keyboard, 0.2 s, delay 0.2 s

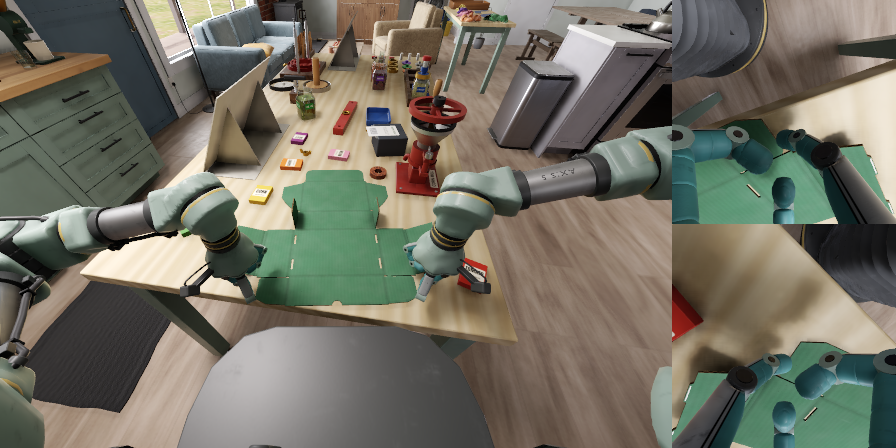R 195 485 276, 0 100 0, -100 0 -1, 9, tips 0 0 146, 17 10 108, -16 10 108. L -196 486 272, 0 100 0, -100 0 -1, 10, tips 0 0 147, 17 -9 109, -16 -10 108. Base. Head 0 47. Camera 1297, 0 73 68, 100 0 0

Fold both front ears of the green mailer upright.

R> a7 j2 L> d7 l2
